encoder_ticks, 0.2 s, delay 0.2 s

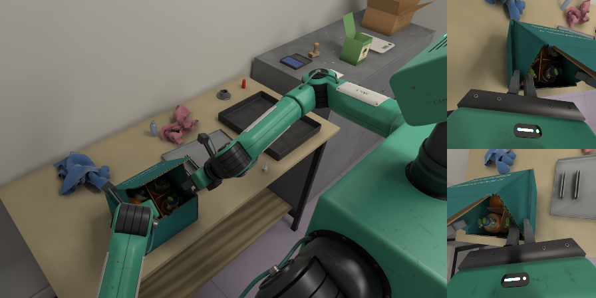R joints 79 17 -100 109 -145 70 96, 567 74 154, 58 27 -76, 21 -96 -18, 11. L joints 21 51 -29 124 -137 70 38, 566 256 156, 59 -26 -77, -20 -96 18, 10. Torso joints 696. Base. Camera 31 467 906, 52 -52 -68, -68 -74 4
2946,2242,907,3292,401,2843,3140,11,2287,2625,1715,3454,485,2840,2481,10,696,0,0,2048

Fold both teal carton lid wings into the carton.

2977,2252,922,3294,457,2834,3120,9,2331,2625,1721,3449,534,2880,2472,9,695,0,0,2048
